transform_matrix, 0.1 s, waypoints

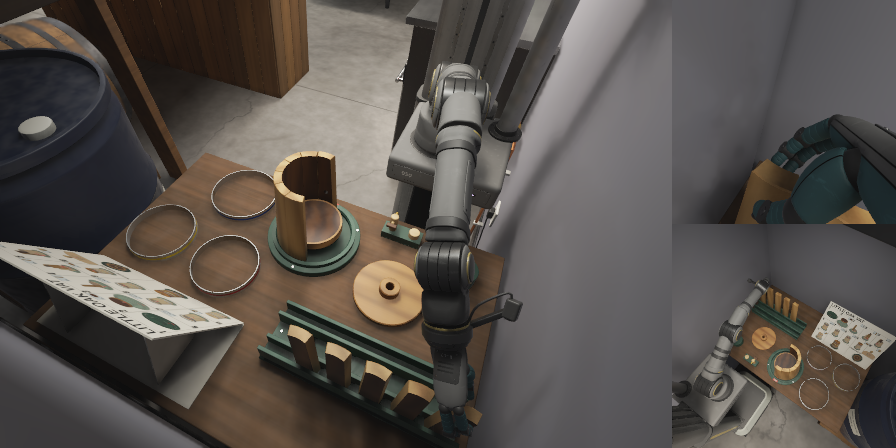R 709 199 994, 0 47 -88, 100 0 0, 32, tips 12 17 104, 20 61 105, 5 62 105. Base. Camera 895 71 1557, -57 -25 -78, -42 91 2
matrix: 0.003 1.000 0.001 0.709 0.883 -0.003 0.470 0.199 0.470 -0.001 -0.883 0.994; gripper: 0.032; thumb: 0.012 0.017 0.104; index: 0.020 0.061 0.105; middle: 0.005 0.062 0.105
base: 0.000 0.000 0.000

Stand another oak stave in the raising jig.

matrix: 0.006 1.000 0.000 0.710 0.882 -0.005 0.470 0.199 0.470 -0.003 -0.882 0.983; gripper: 0.025; thumb: 0.012 0.022 0.105; index: 0.020 0.056 0.105; middle: 0.005 0.056 0.105
base: 0.000 0.001 0.000
